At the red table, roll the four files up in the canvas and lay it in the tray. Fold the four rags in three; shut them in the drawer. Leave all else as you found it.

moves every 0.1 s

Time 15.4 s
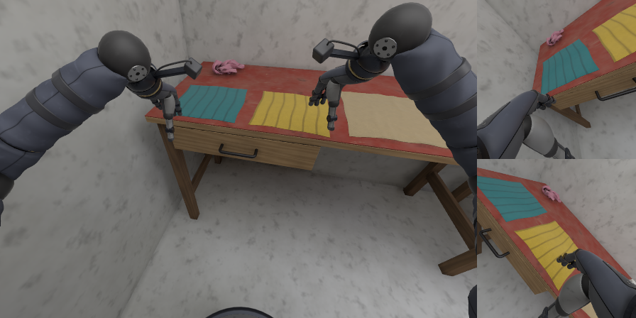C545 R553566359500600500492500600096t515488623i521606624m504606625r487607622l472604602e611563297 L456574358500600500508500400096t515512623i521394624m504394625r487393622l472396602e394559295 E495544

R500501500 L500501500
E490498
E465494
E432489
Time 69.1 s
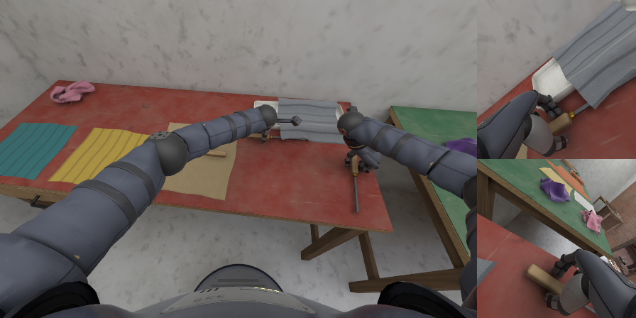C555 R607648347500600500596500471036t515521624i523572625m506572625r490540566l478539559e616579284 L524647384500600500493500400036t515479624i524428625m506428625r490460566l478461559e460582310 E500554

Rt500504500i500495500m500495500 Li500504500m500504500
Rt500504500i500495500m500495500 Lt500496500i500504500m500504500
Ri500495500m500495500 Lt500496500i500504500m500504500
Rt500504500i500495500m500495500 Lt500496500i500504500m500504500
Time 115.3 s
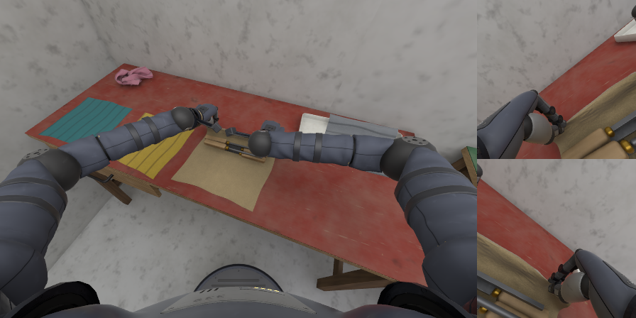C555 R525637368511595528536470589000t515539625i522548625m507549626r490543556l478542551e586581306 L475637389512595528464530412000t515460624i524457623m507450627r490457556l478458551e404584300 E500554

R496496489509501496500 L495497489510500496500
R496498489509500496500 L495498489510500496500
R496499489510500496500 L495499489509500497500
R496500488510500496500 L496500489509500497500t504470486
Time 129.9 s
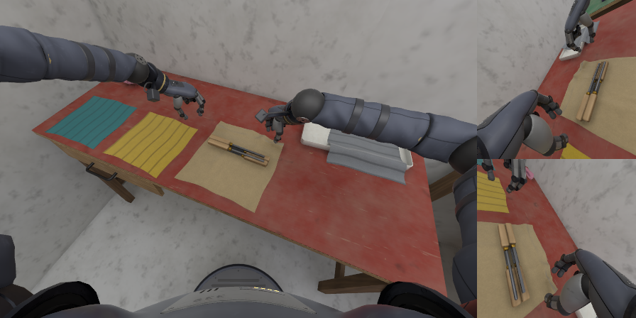C555 R528619360500600500477500597039t515520624i523574625m507574625r490540566l479539560e607566297 L458615380506600503410507456036t515479624i524428626m507428625r490460566l479461560e409530308 E500554

L497501500 B508500544
R497501501 B510500555
L498501500 B512501563
L499501500 B513501569
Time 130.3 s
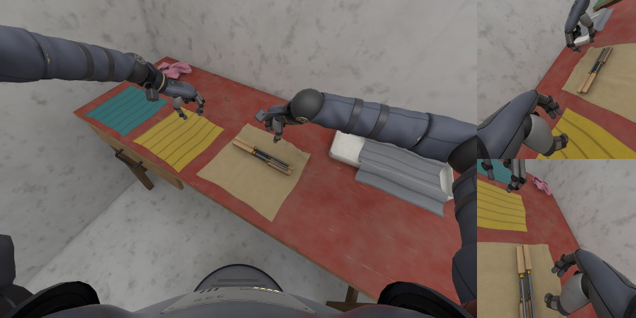C555 R528619360500600500477500597039t515520624i523574625m507574625r490540566l479539560e608566295 L458615380506600503410507456035t515479624i524428626m507428625r490460566l479461560e410529309 E500554

B513501573
L499501499 B513501576
B514501576
B514501573
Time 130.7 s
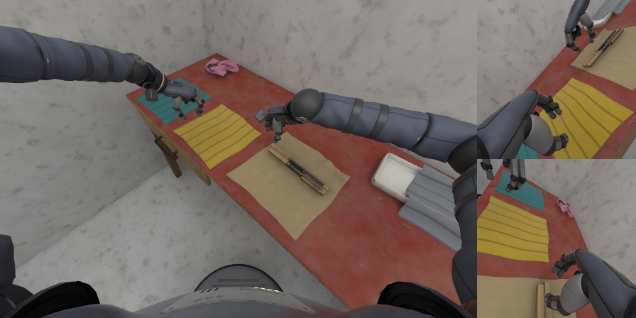C555 R528619360500600500477500597039t515520624i523574625m507574625r490540566l479539560e608566295 L458615380506600503410507456035t515479624i524428626m507428625r490460566l479461560e410529309 E500554

B513501568
L501501500 B511501561
B509501551
B507501540
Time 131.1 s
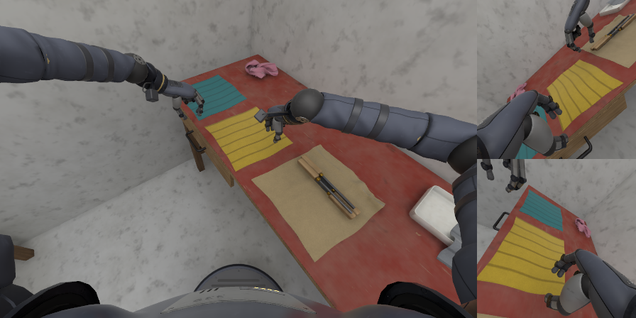C555 R528619360500600500477500597039t515520624i523574625m507574625r490540566l479539560e607566296 L458615380506600503410507456035t515479624i524428626m507428625r490460566l479461560e409530308 E500554

L502500499 B506500528
R502501499 B503500515
L503501501 B501500503
B501500492
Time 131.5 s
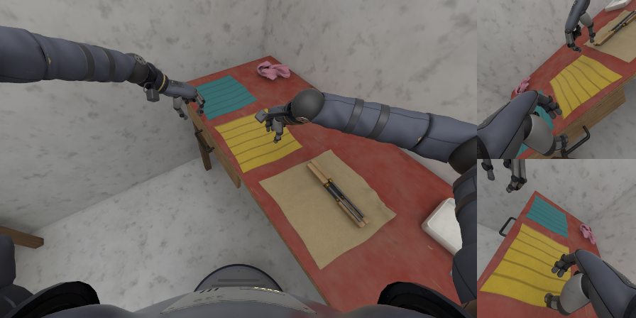C555 R528619360500600500477500597039t515520624i523574625m507574625r490540566l479539560e606566298 L458615380506600503410507456035t515479624i524428626m507428625r490460566l479461560e408530307 E500554

B502500482
R501501500 B502500472
R502502501 L501501501 B503500463
R502501500 B504500455
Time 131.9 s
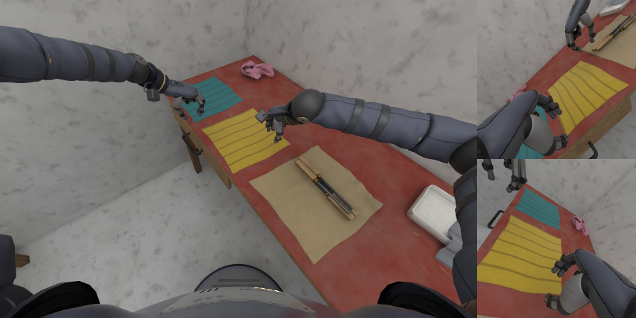C555 R529619360500600500477500597039t515520624i523574625m507574625r490540566l479539560e605566300 L458615380506600503410507456035t515479624i524428626m507428625r490460566l479461560e407530305 E500554

L502500500 B505500447
B505500441
R501501500 L501501500 B506500435
L501501500 B507500430
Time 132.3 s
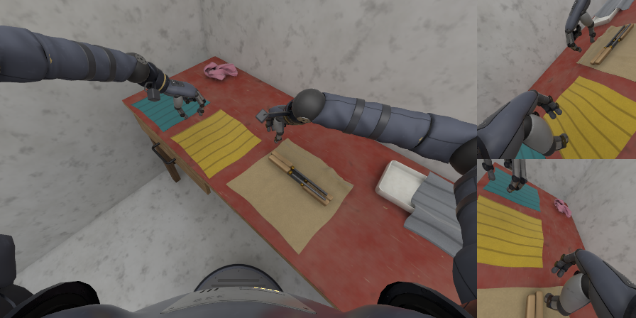C555 R529619360500600500477500597039t515520624i523574625m507574625r490540566l479539560e604566301 L459615380506600503410507456035t515479624i524428626m507428625r490460566l479461560e406530304 E500554

B507500426
R501501499 B507500423
B508500420
B508500419
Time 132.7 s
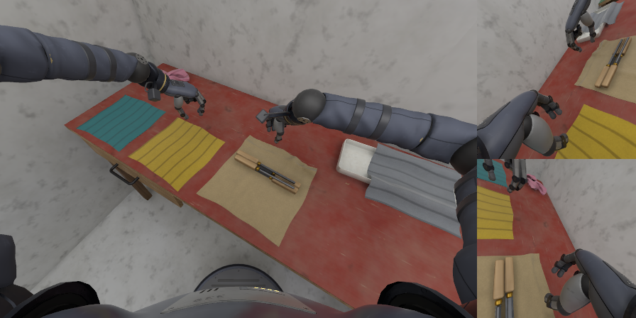C555 R529619360500600500477500597039t515520624i523574625m507574625r490540566l479539560e604566301 L459615380506600503410507456035t515479624i524428626m507428625r490460566l479461560e406530304 E500554

R501501500 B508500419
B507500421
B507500423
B507500427
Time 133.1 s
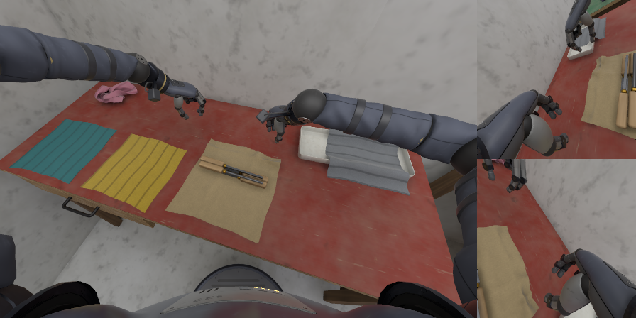C555 R529619360500600500477500597039t515520624i523574625m507574625r490540566l479539560e605566300 L459615380506600503410507456035t515479624i524428626m507428625r490460566l479461560e406530304 E500554

L500500499 B507500432
R499501500 B506500438
B505500445
B505500453
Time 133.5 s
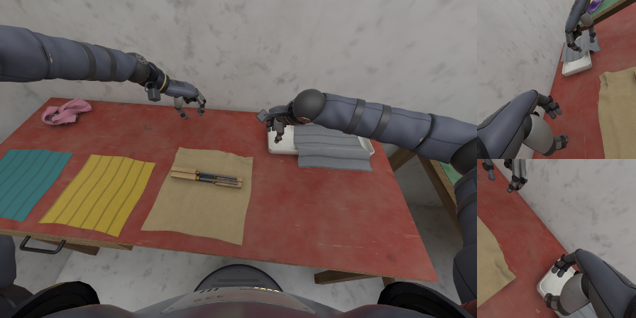C555 R529619360500600500477500597039t515520624i523574625m507574625r490540566l479539560e605566299 L459615380506600503410507456035t515479624i524428626m507428625r490460566l479461560e407529305 E500554

R499500499 L499500499 B504500461
L498501499 B503500470
R498500500 B502500479
B501500489
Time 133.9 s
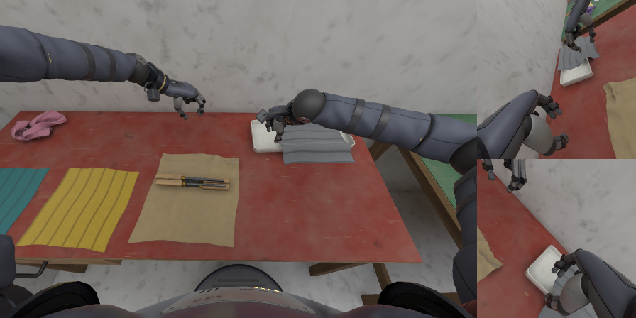C555 R529619360500600500477500597039t515520624i523574625m507574625r490540566l479539560e606566298 L458615380506600503410507456035t515479624i524428626m507428625r490460566l479461560e408529307 E500554

R498501500 L498501500
hold
hold
hold
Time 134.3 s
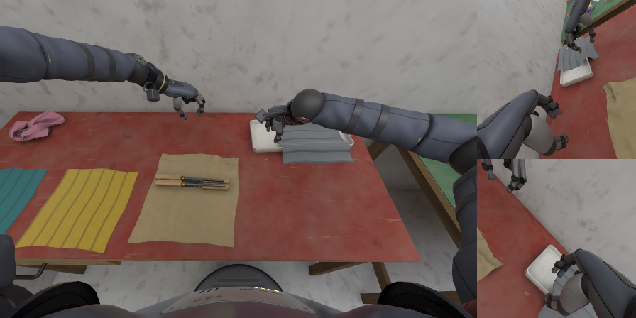C555 R529619360500600500477500597039t515520624i523574625m507574625r490540566l479539560e606566298 L458615380506600503410507456035t515479624i524428626m507428625r490460566l479461560e408530307 E500554

hold
hold
Rt500497501i500504501m499497499
Rt500488502i498514502m499484489
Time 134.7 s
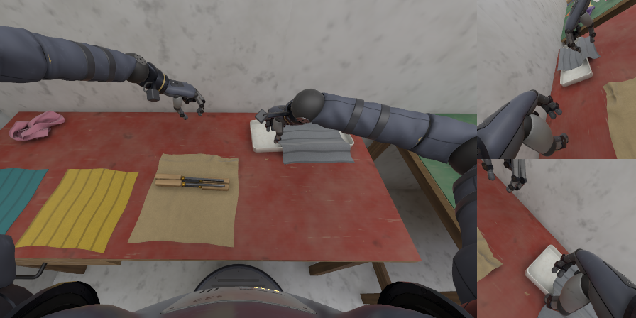C555 R529619360500600500477500597041t515518625i523576626m506572624r490540566l479539560e606566298 L458615380506600503410507456035t515479624i524428626m507428625r490460566l479461560e408530307 E500554

Rt500477501i496522501m499475473
Rt500473498i493526497m500474459
Rt500480496i494518496m501487463
Rt500489497i496510497m501495480
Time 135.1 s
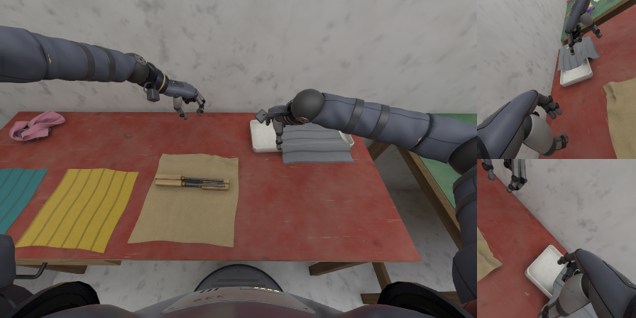C555 R528619360500600500477500597068t515491624i516604624m506544580r490540566l479539560e606566298 L458615380506600503410507456035t515479624i524428626m507428625r490460566l479461560e408530307 E500554

Rm500498493
Rm500500496
hold
Rm500501498 Li500499500
Lt500506501i499492501m499507497
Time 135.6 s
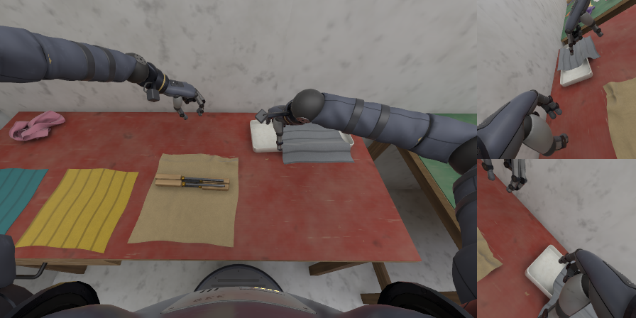C555 R528619360500600500477500597072t515488623i516606624m506544574r490540566l479539560e606566298 L458615380506600503410507456036t515479624i524428626m507428625r490460566l479461560e408530307 E500554

Lt499517502i496480502m498518483
Lt500527500i496472499m499527464
Lt500527498i495476497m501520456
Li494486496
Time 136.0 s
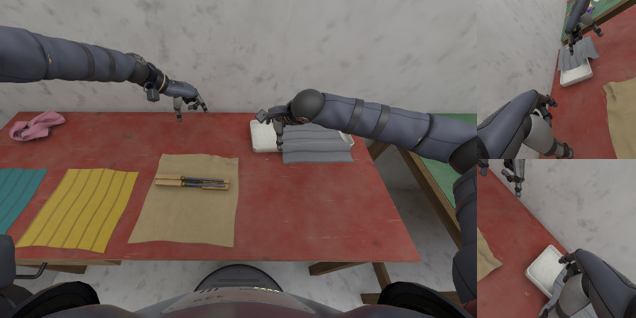C555 R529619360500600500477500597072t515488623i516606624m506544574r490540566l479539560e606566298 L458615380506600503410507456061t515504625i520400626m505456590r490460566l479461560e408530307 E500554

Lm501502488
Lt500503499m500500495
hold
hold
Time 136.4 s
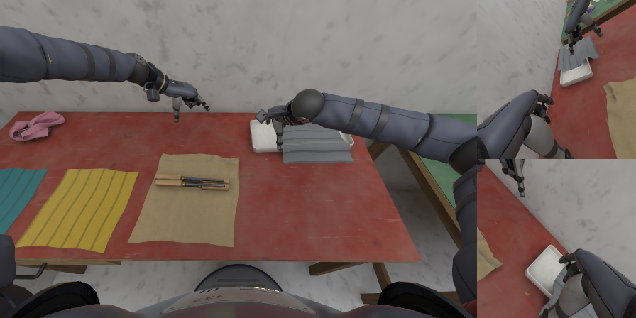C555 R529619360500600500477500597072t515488623i516606624m506544574r490540566l479539560e606566298 L458615380506600503410507456071t515512623i515395624m506457575r490460566l479461560e408530307 E500554

hold
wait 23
L502501501501500499500
L506500503503501498500
L511500505505501497500
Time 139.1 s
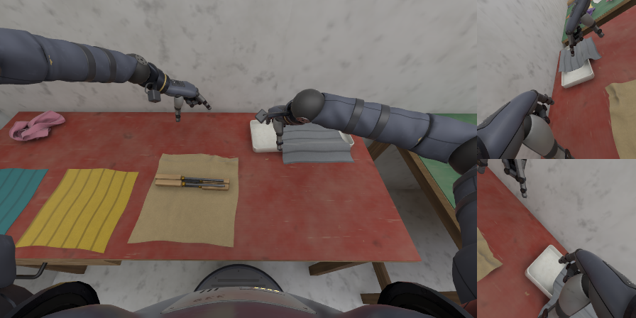C555 R529619360500600500477500597072t515488623i516606624m506544574r490540566l479539560e606566298 L460615381508599506410510457072t515512623i515395624m506457574r490460566l479461560e408530307 E500554

L515499507507501495500e500506502
L519498510509501494500
L523496512511501493500
L524495514513500493500e497515502
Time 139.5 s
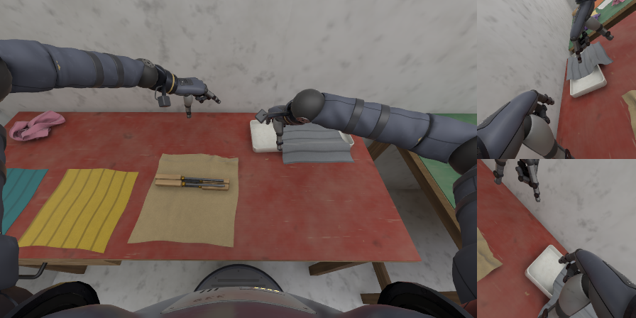C555 R528619360500600500477500597072t515488623i516606624m506544574r490540566l479539560e606566298 L469613386518596520411524461072t515512623i515394624m506457574r490460566l479461560e407535308 E500554

L523493516514498492500e498515502
L521492518515496493500e497516501
L518491519516494494500e495521501
L514491520515493495500e495522500
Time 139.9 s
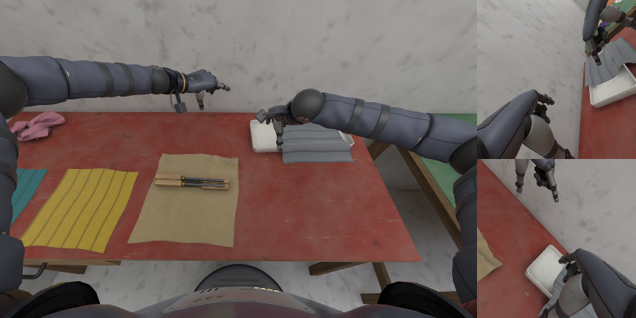C555 R528619360500600500477500597072t515488623i516606624m506544574r490540566l479539560e606566298 L479609396524587542417541463072t515512623i515394624m506457574r490460566l479461560e406541309 E500554

L508493520514491498500e495523499
L501495519512489500500
L495499516509487502500
Re500501500 L489502512506487505500e493527496
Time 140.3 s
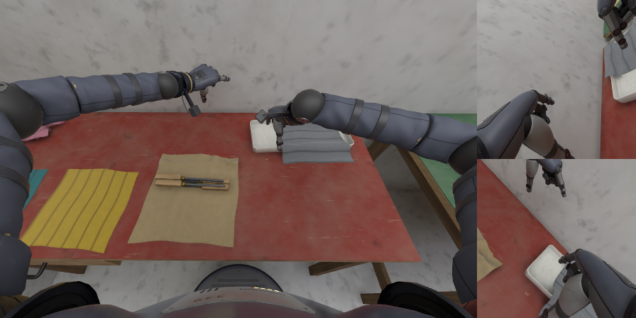C555 R529619360500600500477500597072t515488623i516606624m506544574r490540566l479539560e606567298 L478607404514580559424547455072t515512623i515394624m506457574r490460566l479461560e404552308 E500554

L485506507502488507500e494527496
L481512502497490509500e493528493
L476516498494492511500e493527492
L467519494490493513500e492523491
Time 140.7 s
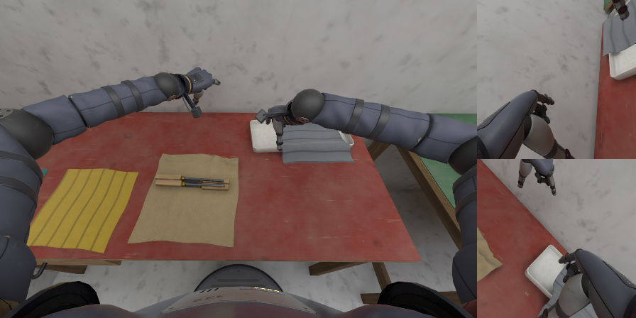C555 R528619360500600500477500597072t515488623i516606624m506544574r490540566l479539560e606567298 L467612404494584554425532442072t515512623i515394624m506457574r490460566l479461560e401563306 E500554

L458521490486494514500e491520490
L455522484483498514500e490517489
L457522478481502512500e490515489
L462519472479507509500e491514489
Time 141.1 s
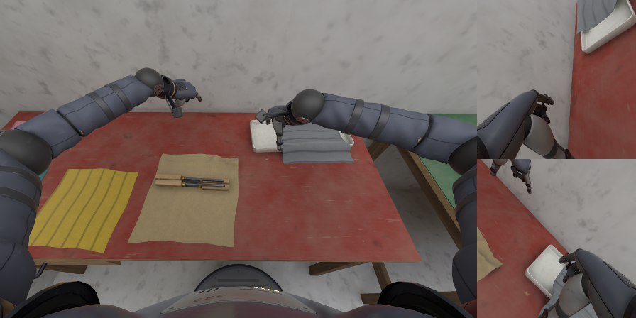C555 R529619360500600500477500597072t515488623i516606624m506544574r490540566l479539560e606567298 L448621395477592531423502437072t515512623i515394624m506457574r490460566l479461560e397571301 E500554

L469516467479511506500e491512489
L475511465481515502500e491511489
L479507465483517499500e492512489
L482503466486518497500e493511490
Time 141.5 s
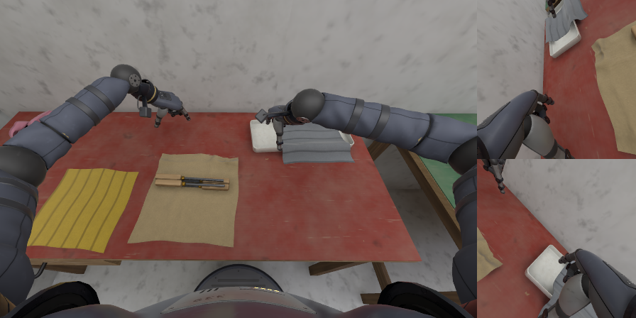C555 R529619360500600500477500597072t515488623i516606624m506544574r490540566l479539560e606567298 L437625379480597510410486458072t515512623i515394624m506457574r490460566l479461560e393576296 E500554

L486499468489519495500e493509490
L488497472491518494500e495507492
L490496475493517493500e496506493
L491495478495515493500e496505494
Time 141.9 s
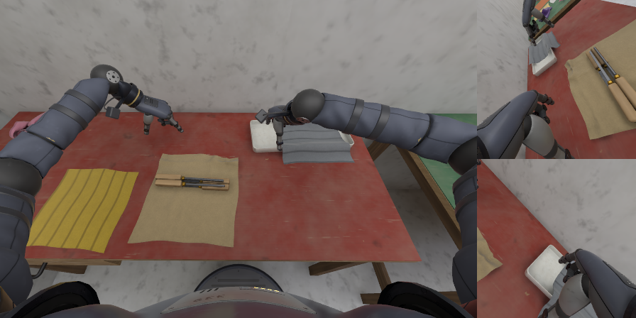C555 R529619360500600500477500597072t515488623i516606624m506544574r490540566l479539560e606567298 L433624367491600503401492485072t515512623i515394624m506457574r490460566l479461560e390580292 E500554

L492495482496513493500e497504495
L494495486498511494500e498503497
L496496490499508496500
L498498493499505497500
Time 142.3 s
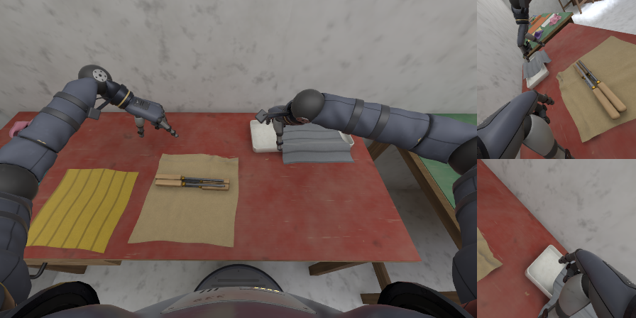C555 R529619360500600500477500597072t515488623i516606624m506544574r490540566l479539560e606567298 L431622361499600501400499500072t515512623i515394624m506457574r490460566l479461560e389582289 E500554

hold
hold
hold
hold
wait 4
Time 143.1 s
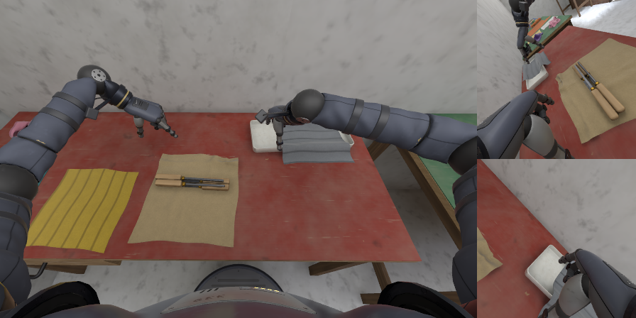C555 R529619360500600500477500597072t515488623i516606624m506544574r490540566l479539560e606567298 L430622361500600500400500501072t515512623i515394624m506457574r490460566l479461560e388582289 E500554

R498501500500498500500t500509502i499490502 Lt500491502i500510502
R496502500500496500500t500517502i499483502 L501502500t500484502i500517502
R494503499500494500500t500516501i500484501 Lt500485501i500516501
R492503499500492500500t500511500i500489500 L500503500t500489500i500511500
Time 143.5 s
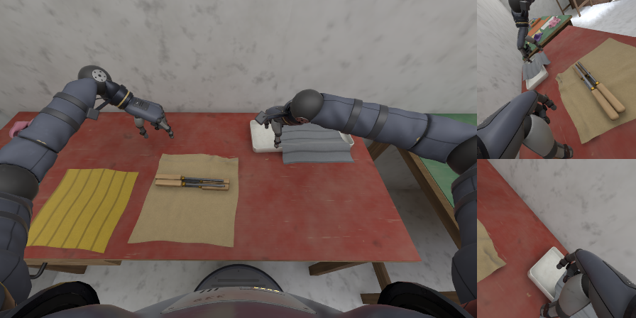C555 R526620360500600500470500596048t515504625i515589625m506544574r490540566l479539560e606567299 L431622361500600500400500501048t515497625i515411626m506457574r490460566l479461560e388582289 E500554

R489504499500490500500t500510500i500489500 L500504500t500491500i500511500
R487505499500487500500t500513500i500488500 L500506500t500488500i500512500
R485506499500484500500t500512500i500488500 L500506500t500489500i500511500
R483506499500483500500t500510500i500495500 L500506500t500491500i500505500
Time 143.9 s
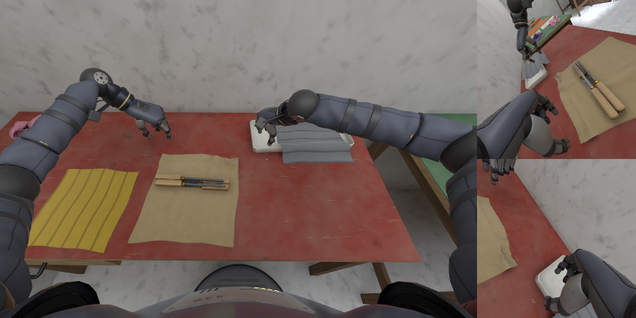C555 R520622359500600500451500587028t515517625i515575626m506544574r490540566l479539560e604567300 L431624361500600500400500501029t515485625i515425626m506457574r490460566l479461560e389583289 E500554

R482506499500483500500t500498500 L500506501t500502500
R481505499500482501500t501505499i501491499m500500499r500500499l500500499 L500507501t501495499i501510499m500500499r500499499l500500499
R482505499500482501500t500502500i500497500m501500500r500501500l500501500e491497507 L500506500t500498500i500503500m500499500r500499500
R482506498500482500500t501508499i501492499m500500499r500500499l500500499 L500506500t500495500
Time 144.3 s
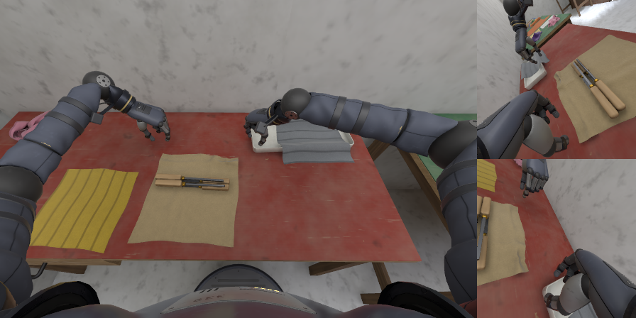C555 R512624359500600500429500571021t515521624i515570625m507543574r490540566l479539559e600567303 L431626361500600500400500501023t515481625i516430625m506456574r490459565l479461559e389583289 E500554

R482506498500482500500t499501500i499502500m500500501r500500501l500500501 L500506500t500492499i500505499
R481506499500482500500 L500506500t500498500i500499500m500500501l500500501
R482506499500482500500 L500506501
R482506499501482501500t500499500 L500506501
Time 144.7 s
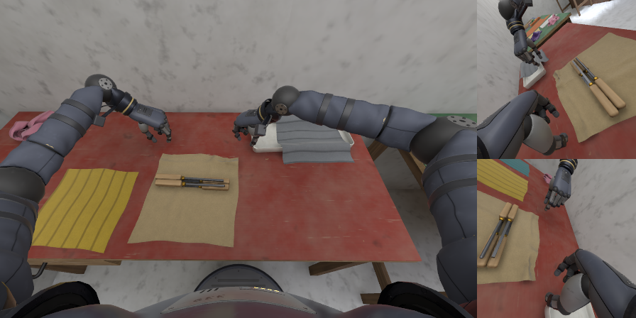C555 R504626358500600500413500549021t515522624i515572625m506543575r490540566l479539560e594568306 L431628362500600500400500501020t515478625i516429625m506456575r490459566l478461560e390584289 E500554

R482507498501482501500i500501500 L500507500r500501500
R482508498500482500500 L500508500
R483510498500483500500 L500509500
R484513499500484500500 L500511500
